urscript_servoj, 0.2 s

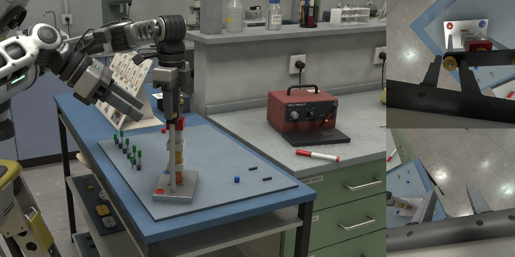R joints 122 73 -94 129 -105 70 51, 459 -243 343, 77 14 -62, 18 -98 0, 55. L joints 104 6 -86 64 -80 101 -140, 500 4 259, 0 0 -100, 32 95 0, 32. Torso joints 434. Base. Camera 627 -1059 607, -6 94 -34, 100 7 0
servoj([2.1253, 1.2700, -1.6331, 2.2578, -1.8278, 1.2226, 0.8954]) # right
rq_move(128) # right
servoj([1.8138, 0.1102, -1.5061, 1.1183, -1.3914, 1.7614, -2.4374]) # left
rq_move(180) # left
set_torso([0.434])
set_base([0.000, 0.000, 0.0000])

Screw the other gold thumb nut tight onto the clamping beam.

servoj([1.8236, 0.1117, -1.5240, 1.1178, -1.3731, 1.7500, -1.9518]) # left
set_base([0.000, 0.000, -0.0003])
